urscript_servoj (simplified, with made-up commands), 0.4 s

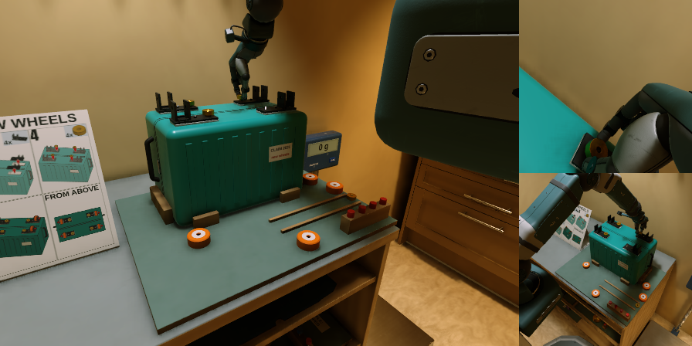R joints 15 53 84 7 -3, 715 -163 272, -1 -3 -100, 98 -22 -1, 12, tips 15 27 124, 16 63 125, 7 44 65. Torso joints 853. Base. Camera 57 334 399, 69 -60 -41, -65 -76 1
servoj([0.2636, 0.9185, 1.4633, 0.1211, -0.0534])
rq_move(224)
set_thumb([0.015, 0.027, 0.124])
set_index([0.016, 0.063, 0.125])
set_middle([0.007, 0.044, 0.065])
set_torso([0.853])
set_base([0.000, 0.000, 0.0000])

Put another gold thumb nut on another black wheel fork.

servoj([0.2637, 0.9219, 1.4622, 0.1186, -0.0533])
rq_move(210)
set_thumb([0.015, 0.022, 0.124])
set_index([0.015, 0.068, 0.125])
set_middle([0.006, 0.045, 0.064])
set_base([0.000, 0.000, -0.0005])
